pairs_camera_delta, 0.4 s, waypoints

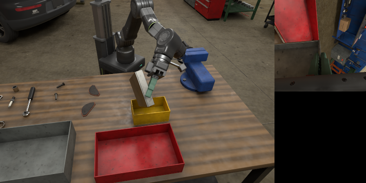R 41 10 696, -37 92 -11, 14 -6 -99, 4. Camera 738, 0 -75 -66

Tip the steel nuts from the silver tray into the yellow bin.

position x=+25 y=+2 z=+20 rotation rx=-2.6 ry=-5.3 rz=+5.8 grip=-4
